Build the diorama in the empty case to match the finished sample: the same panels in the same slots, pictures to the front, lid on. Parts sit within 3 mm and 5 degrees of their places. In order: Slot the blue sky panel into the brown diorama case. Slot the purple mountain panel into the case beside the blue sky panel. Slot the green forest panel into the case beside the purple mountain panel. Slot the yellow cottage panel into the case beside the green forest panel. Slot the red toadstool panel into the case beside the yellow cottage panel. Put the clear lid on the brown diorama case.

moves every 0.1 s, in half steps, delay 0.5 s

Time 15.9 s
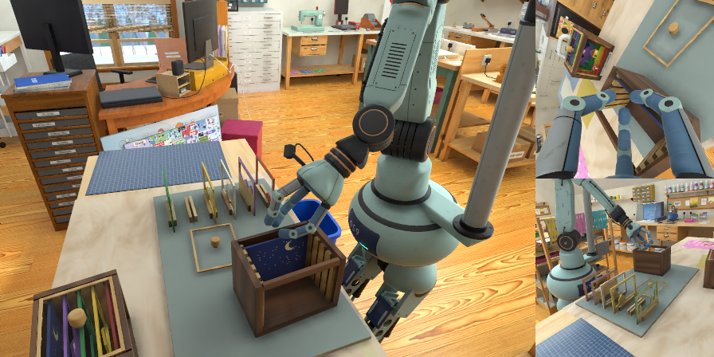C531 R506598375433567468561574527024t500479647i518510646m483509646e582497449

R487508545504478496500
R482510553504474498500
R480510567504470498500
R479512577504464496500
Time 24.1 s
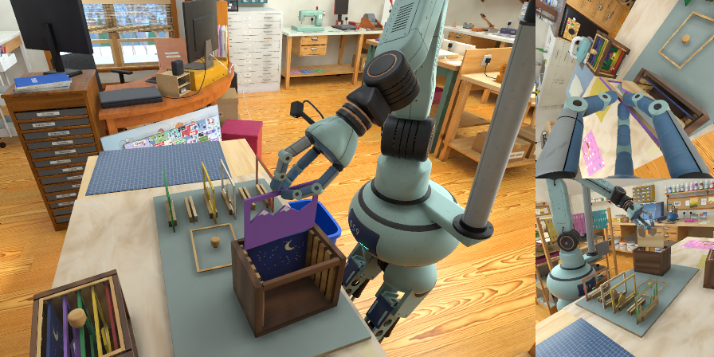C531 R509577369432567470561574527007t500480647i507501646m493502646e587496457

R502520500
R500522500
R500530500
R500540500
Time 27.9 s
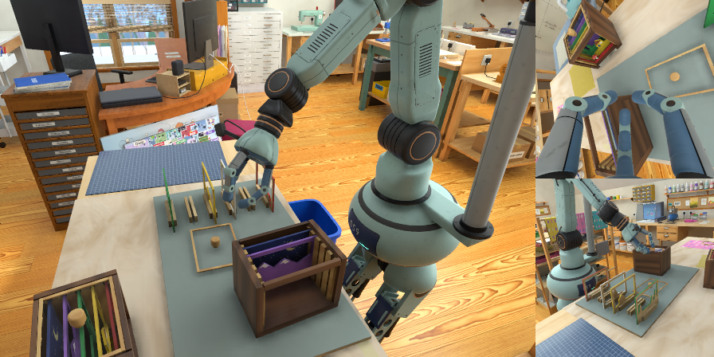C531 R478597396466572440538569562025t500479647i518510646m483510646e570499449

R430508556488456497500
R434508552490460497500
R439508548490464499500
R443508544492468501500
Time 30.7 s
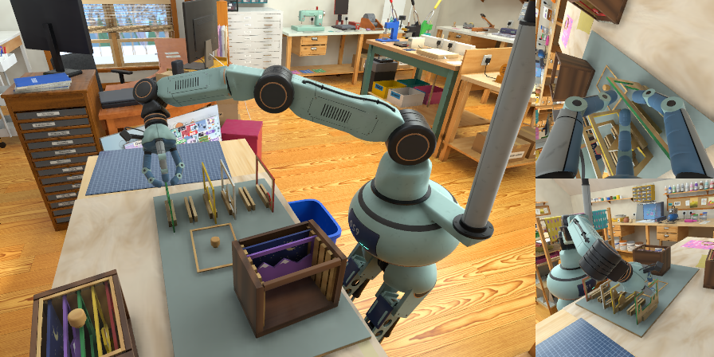C531 R436612431526563427478578559025t500479647i518511646m483510646e505563467

Ri490494500m511493499
Ri489493499m512493498
Ri491495497
Ri492495496m506497497
Ri488494494m509496495
Ri484494491m513495493
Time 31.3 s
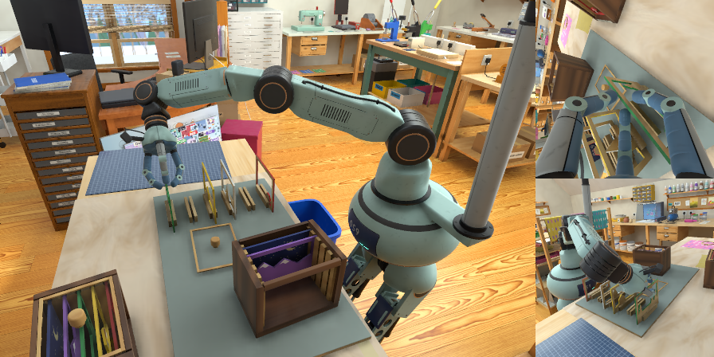C531 R436613431526563427478578559020t500479647i514508647m486508647e505563467

Ri482494489m516496491
Ri480496487m519498489
Ri478498487m522500488
hold
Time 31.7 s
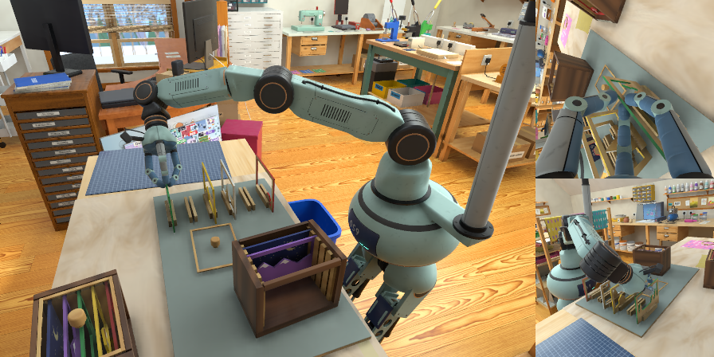C531 R436613431526563427478578559009t500479647i508503646m492503646e505563467

hold
R500492500
R500480500
R502462494
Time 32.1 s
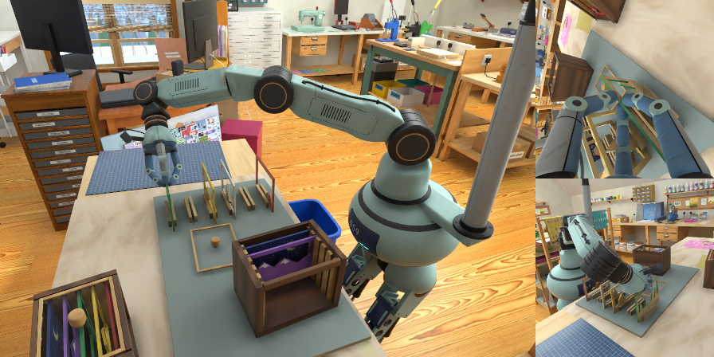C531 R436613431526563427478578559007t500479647i507501645m492500645e505563467

R505444484
R512426465
R520416445
R527414430
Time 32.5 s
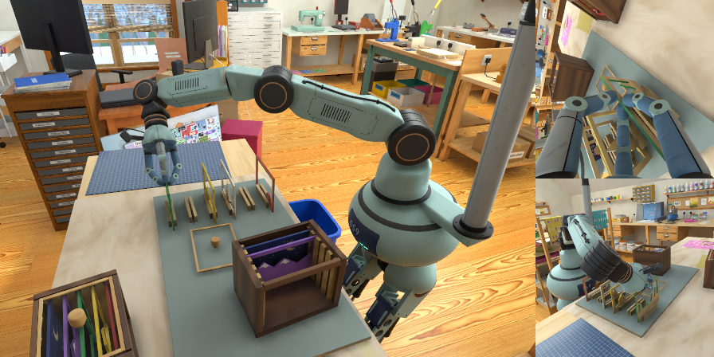C531 R436611431526563427478578559007t500479647i507501645m493501645e506562467

R531418424500502498500
R536432434500508498500
R539448448500514500500
R545462459500522500500
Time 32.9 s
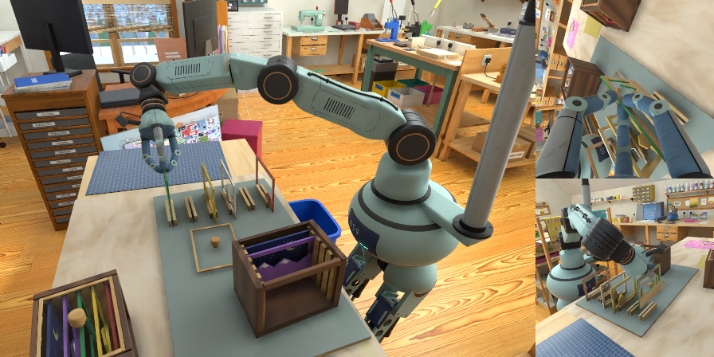C531 R439595424526563427478578559007t500479647i507501645m493501645e509552463

R551470463500530500500
R557480464500534502500
R559486464502538502500
R563494460502544500500
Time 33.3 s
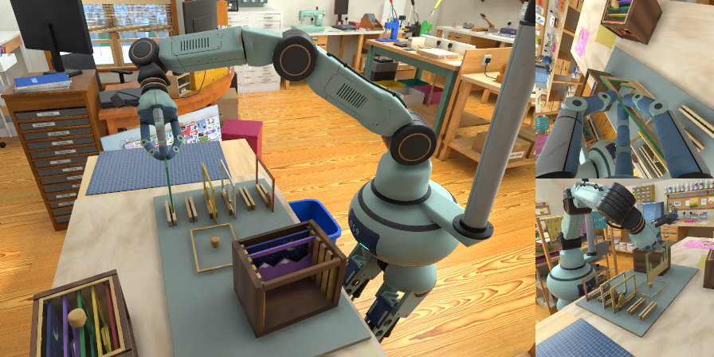C531 R448579409521563425484578561007t500479647i507501645m493501645e519534456

R569498454502548500500
R571500453500550500500
R571500455500550502500
R567500456500548502500
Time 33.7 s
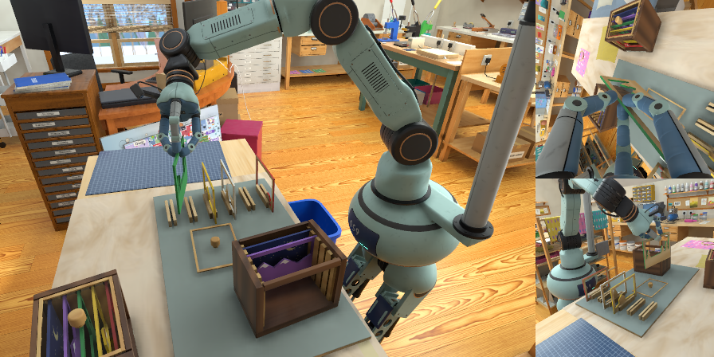C531 R459575400499563422501578563007t500479647i507501645m493501645e540514452

R565500456498546504500
R563500456494542506500
R561500458494540506500
R559502460498536504500
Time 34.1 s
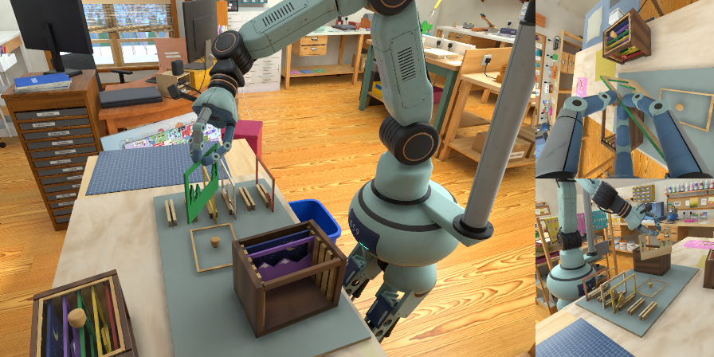C531 R472575391473562427522578558007t500479647i507501645m493501645e567500450

R557502460500534500500
R555500460498532500500
R553498459498530502500
R551498457500532498500
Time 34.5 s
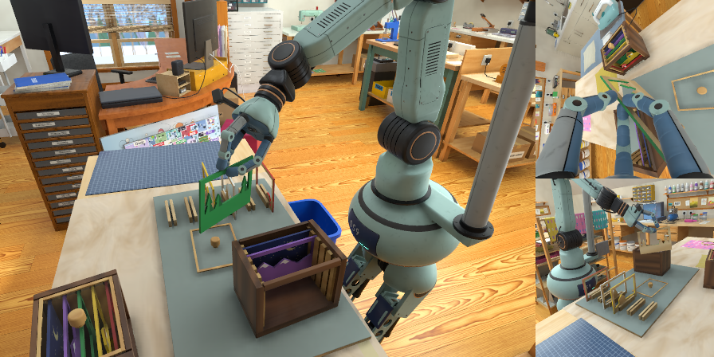C531 R485575382448558438537581545007t500479647i507501645m493501645e587496453

R551500459505532492500
R551506463507524492500
R544508469504516494500
R530506478
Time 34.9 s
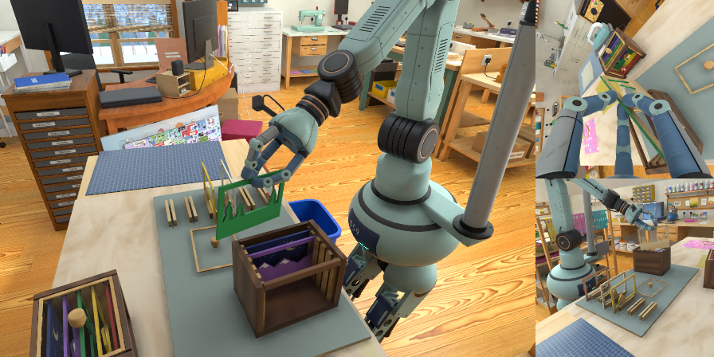C531 R499575372433558454548582532007t500479647i507501645m493501645e591496459

R517506487
R506504494500500500500
hold
hold
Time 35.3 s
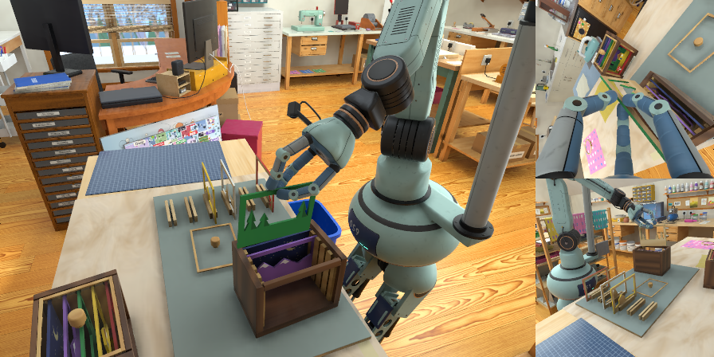C531 R509576366429563467557578526007t500479647i507501645m493501645e586496456

hold
R500502502500502498500
R500504502500502496500
R500506502500500496500
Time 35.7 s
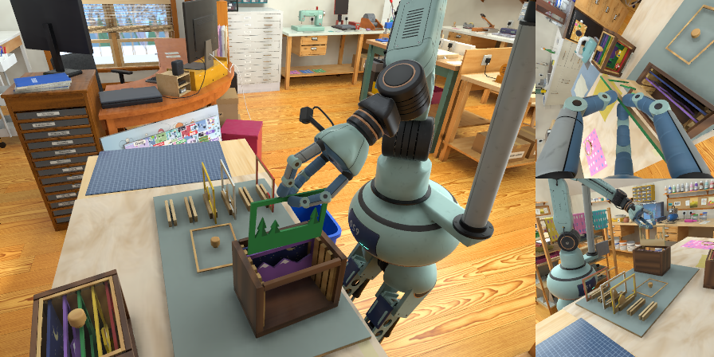C531 R511577364429563468557578526007t500479647i507501645m493501645e585496455

R500508502500500494500
R500510502500500494500
R500510502500500494500
R500516502
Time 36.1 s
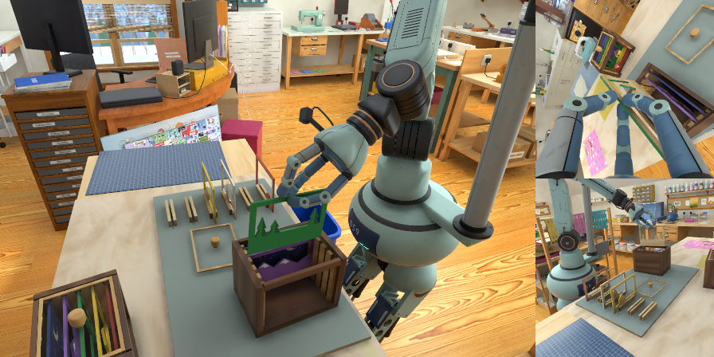C531 R511578364430564469559577525007t500479647i507501645m493501645e585496455

R500522500
R500528500
R502536500
R502546500
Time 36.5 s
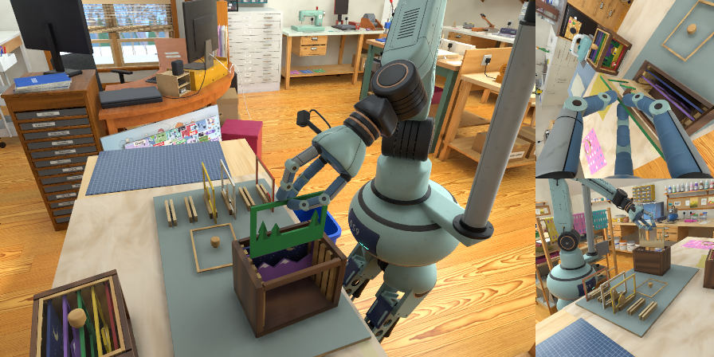C531 R511580365433567469562574526007t500479647i507501645m493501645e585496454

R500554498
R500560498
R502560498
R502554500
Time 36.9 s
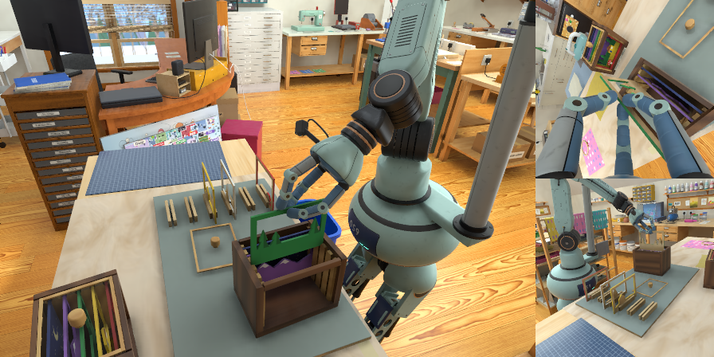C531 R511586365433567469562574526007t500479647i507501645m493501645e583497451

R502546500498498500500
R502532498i495502498m506502498
R502518498i492503497m509503497
R502508500i489504495m512504496
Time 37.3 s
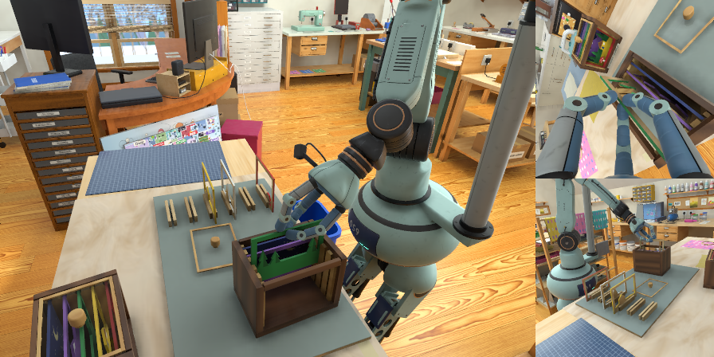C531 R511600365433567469562574526007t500479647i507501645m493501645e579498443

Ri485503493m515503494
Ri481503490m517502492
Ri478500488m519500490
Ri489497495m508499496
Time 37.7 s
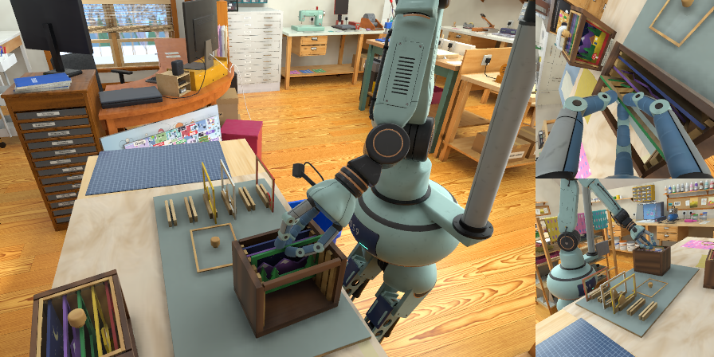C531 R511606364433567468562574525009t500479647i508502646m493502645e576500438

Ri496500499m503500499
Rt500499500i501501500m499501500
R500496500t500496500i502502500m497502500
R500492500t500495500i504503500m496503500
R500482500t500499500
R498470504t500503500
R491460515500492498500i505504500m494504500
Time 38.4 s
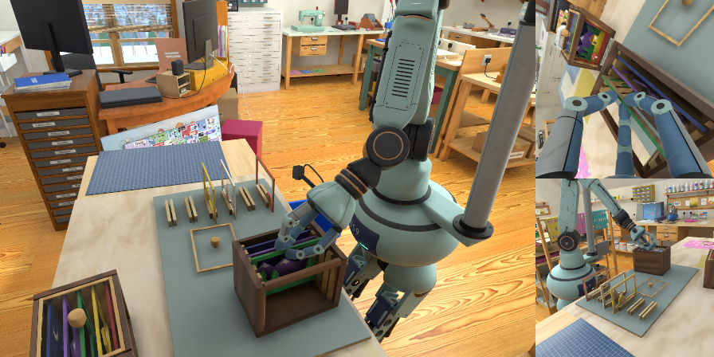C531 R511607365433567468562574526010t500479647i509503646m493504646e576500438

R482456529500484498500m494504500
R469466546502476496500t500501500
R460480560504468494500
R457492567506466494500i501501500m498501500
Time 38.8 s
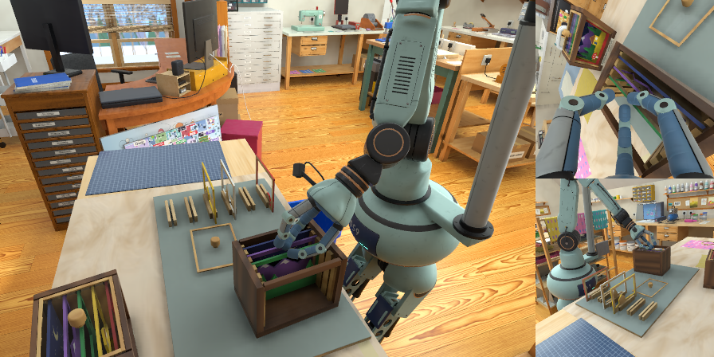C531 R511604365433567468562574526018t500476647i513506646m489506646e578499441

R457502571506466496500
R453508571504466496500
R451510573504464496500
R451510575502462498500
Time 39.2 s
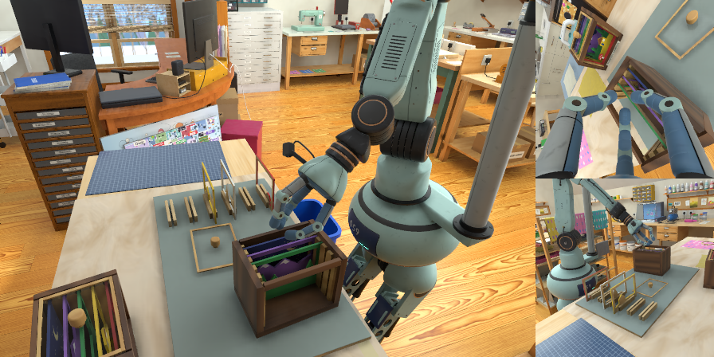C531 R506596372440569459559572535024t500479647i517509646m484510646e584497452

R449508577500462498500
R447508579498458498500
R447510579498456498500
R445510581494452498500
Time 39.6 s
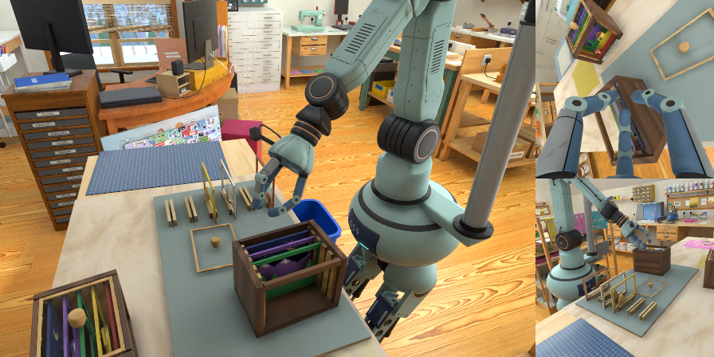C531 R496596387455572447549570553025t500479647i518510646m482511646e584497452

R445510581492450499500
R444510583492448499500
R445510581492448501500
R445510577492448501500
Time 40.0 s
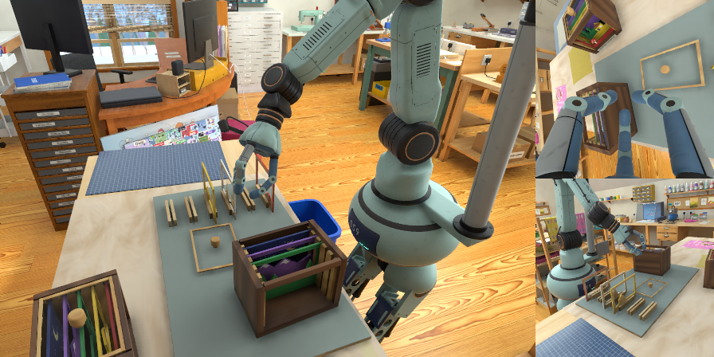C531 R484598406477572434528570566026t500479647i518510646m482511646e567500451

R449512571494452502500
R456518561496462502500
R465520548496474502500
R478520533498486502500
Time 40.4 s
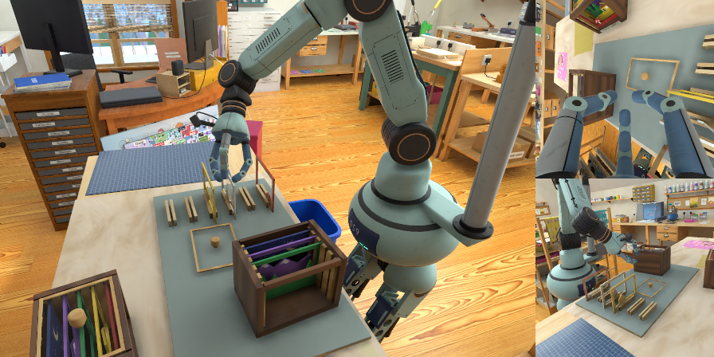C531 R474599422501568427504573568026t500479647i518510646m482511646e543512459

R489516517
R496508506
hold
hold
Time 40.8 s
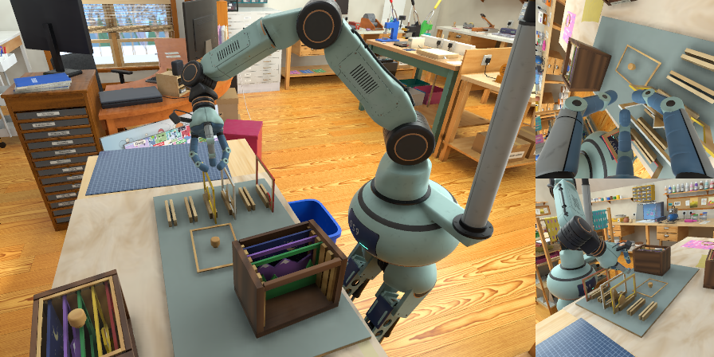C531 R464602437523566428481575563026t500479647i518510646m482511646e525527466

R498512498
R496522498
R498528498
R500528500
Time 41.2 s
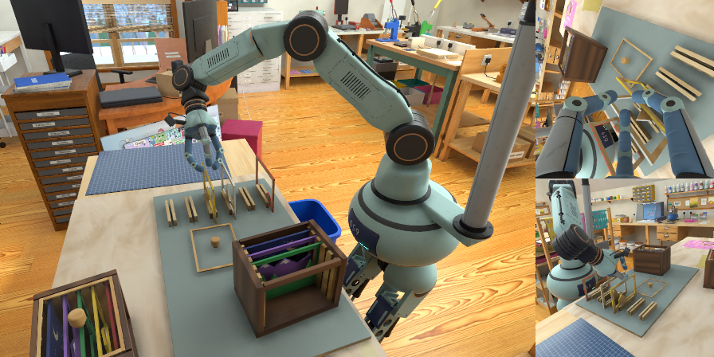C531 R462605441526565429478576561026t500479647i518510646m482511646e523530468

R500522500
R500516500
R500510500
hold
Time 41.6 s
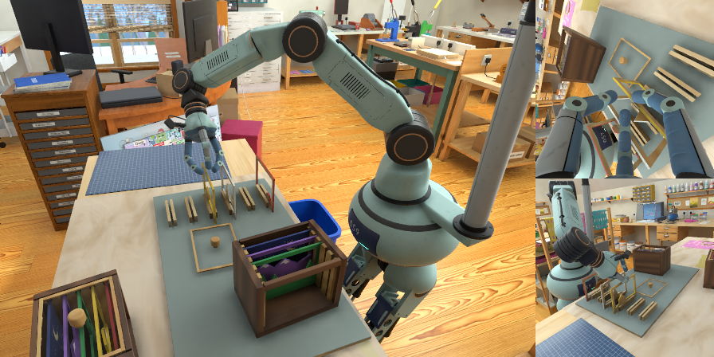C531 R461608441526565429478576562026t500479647i518510646m482511646e522532468

hold
hold
Ri489494499m510494500
hold
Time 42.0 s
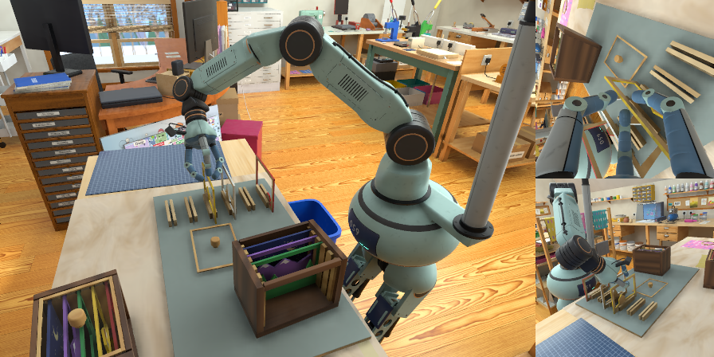C531 R461613441526565429478576562026t500479647i518510646m482511646e521533468

Ri488493498m511493498
Ri493496498m508495498
Ri493496497m508495496
Ri490496495m513494494
Ri487496493m516494491
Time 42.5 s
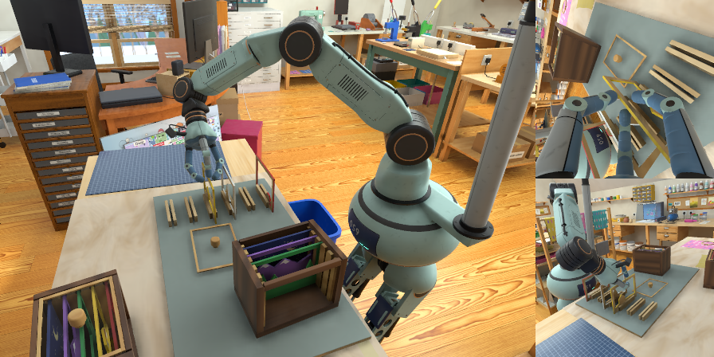C531 R461613441526565429478576562019t500479647i513508646m486508647e521533468

Ri484497492m519495490
Ri481498490m521496488
Ri478500489m522498487
hold
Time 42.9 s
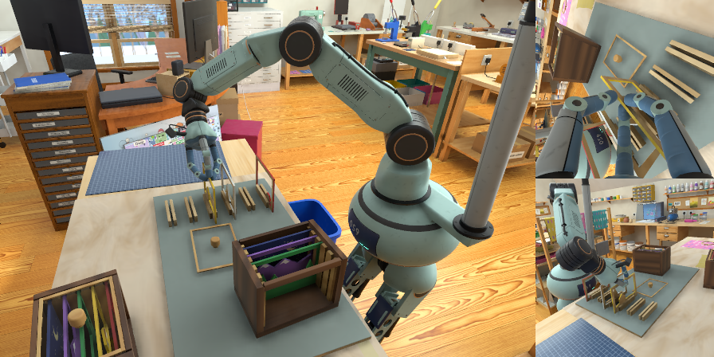C531 R461613441526565429478576562009t500479647i508502646m492503646e521533468

hold
R500492500
R500480498
R502462494
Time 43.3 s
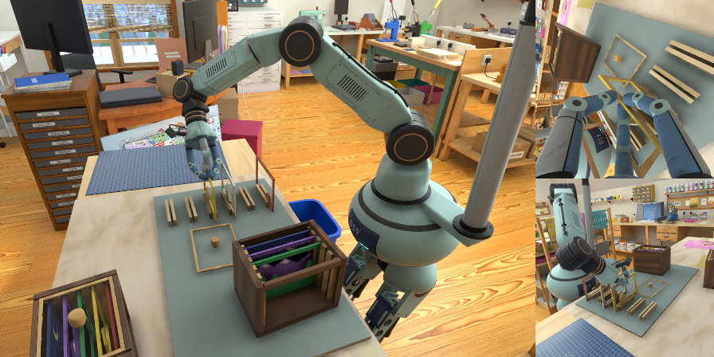C531 R461613441526565429478576562007t500479647i508501645m493501646e521533468

R505444484
R512426465
R520416445
R525412429500502500500
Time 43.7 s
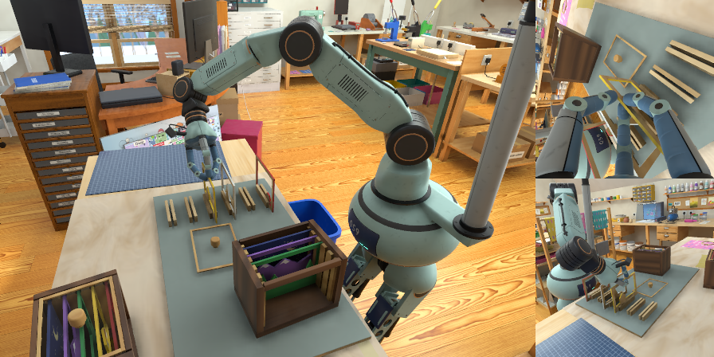C531 R461611441526565429478576562008t500479647i508502646m494502646e521532468

R529418422498506500500
R535430426498520500500
R541442433500534500500
R546458437500544500500
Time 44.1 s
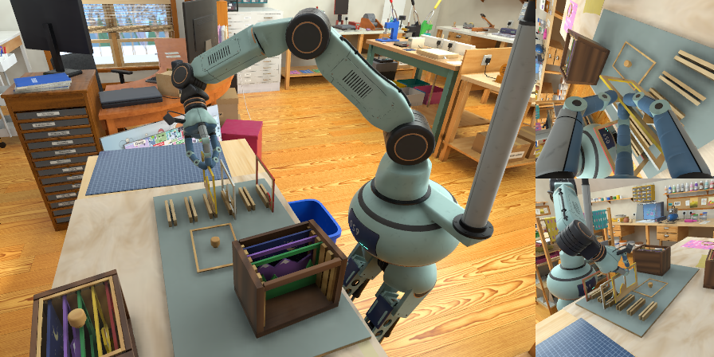C531 R463598435526566429478576562008t500479647i508502646m494502646e528524464

R548470437500552500500
R550482437500554500500
R552490435500554502500
R552496433500552502500
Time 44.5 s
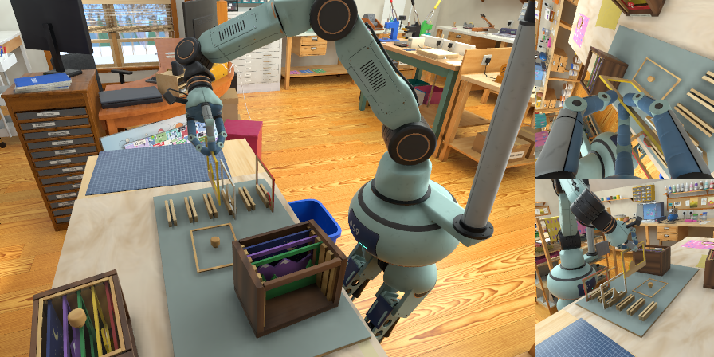C531 R470581419518565426485576563007t500479647i508502646m494502646e544511456

R550500435500548502500
R548500437498544504500
R546500439494540506500
R544498441491538509500
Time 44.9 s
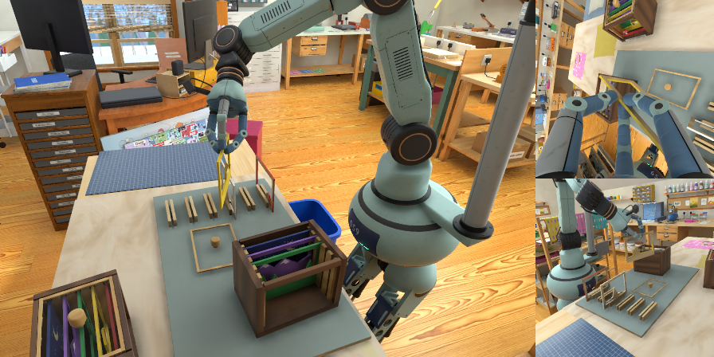C531 R481576403485565426514576564008t500479647i508502646m494502646e570499452

R542498445489536511500
R539500448494532506500
R539504450500530498500
R537502448498530498500
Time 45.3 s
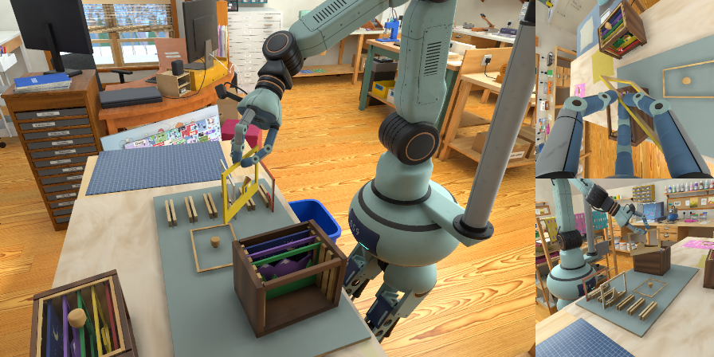C531 R492576389459563434533578553008t500479647i508502646m494502646e590496454

R536496446498532500500
R532492444500534498500
R533498448507532490500
R533504452509526489500
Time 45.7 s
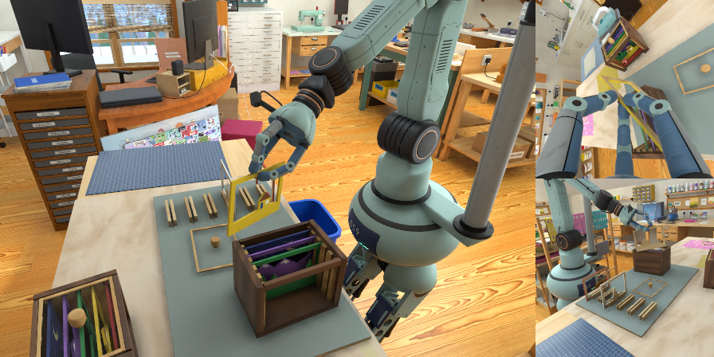C531 R499576379442558443541581541008t500479647i508502646m494502646e595496461

R531508458507518492500
R522508469502510498500
R511506483
R504502494
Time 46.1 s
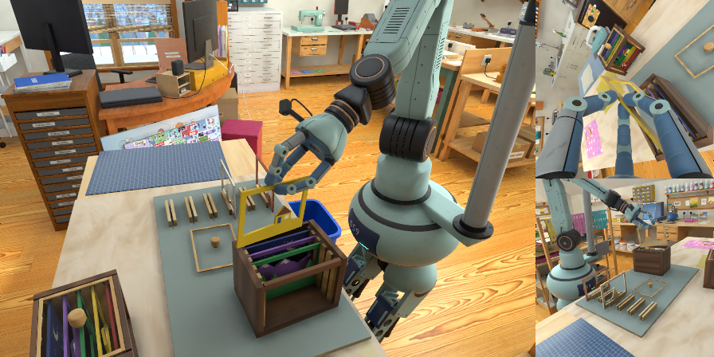C531 R508575366431562461554579529008t500479647i508502646m494502646e588496458

hold
R500500500
hold
hold
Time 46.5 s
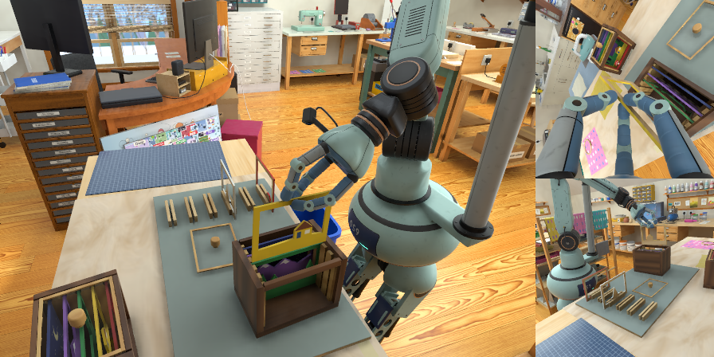C531 R513577360430565470559576526008t500479647i508502646m494502646e584497451

R500502500500500498500
R500504502502502498500
R500506502504502498500
R502506500504502496500
R502508502504502496500
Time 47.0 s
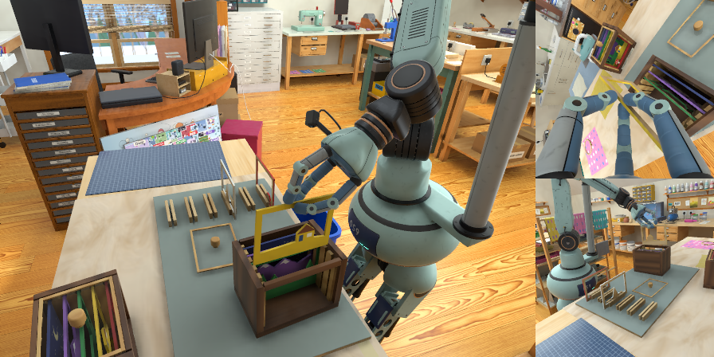C531 R514577359430565469559576527008t500479647i508502646m494502646e584497451

R500510502504502496500
R500514500
R500520500
R500526500
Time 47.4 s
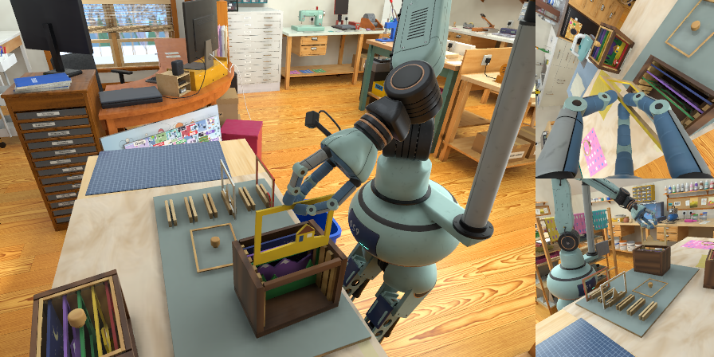C531 R514578360431567471561575527008t500479647i508502646m494502646e583497450

R500534500
R502544500
R502554498
R500558498
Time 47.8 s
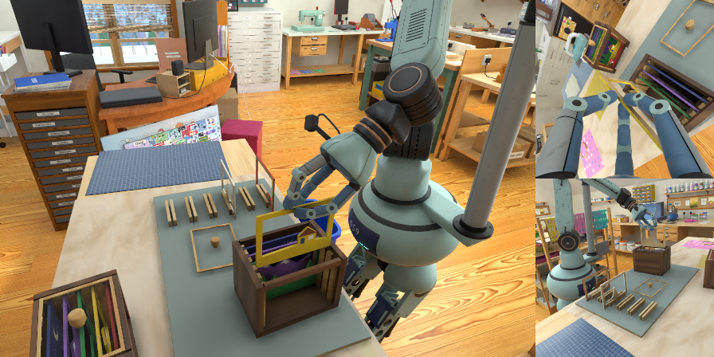C531 R514582360432569474563573528008t500479647i508502646m494502646e582497448

R500558500
R502552500
R502546500
R502534500
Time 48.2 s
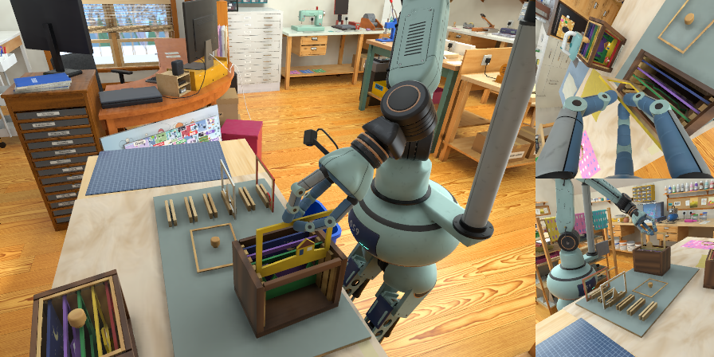C531 R514590360432569474563573528008t500479647i508502646m494502646e580498443

R502518500
R500508498
hold
hold
